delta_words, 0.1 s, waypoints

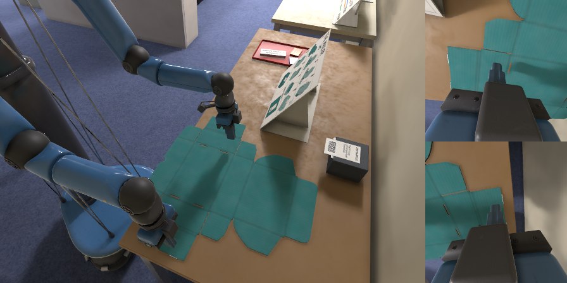R -117 686 239, 18 98 -9, -39 -1 -92, 0. L 67 691 630, 17 98 -8, -39 0 -92, 0. Base. Camera 1547, 0 75 66, 100 0 0

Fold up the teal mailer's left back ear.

R right 71 down 21 away 15 tipright 2 open 1 L right 62 down 16 away 37 tipnear 1 tipright 2 open 1 B500500500
